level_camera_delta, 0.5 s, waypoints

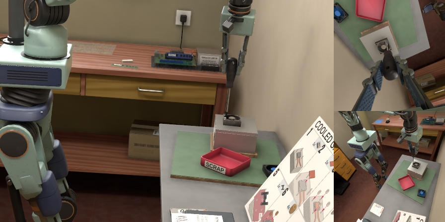R 234 424 1637, 4 97 25, -98 -1 19, 30. Base. Camera 708, 3 34 94, 100 -8 0

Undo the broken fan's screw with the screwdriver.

R496500504500613501471 B500500500
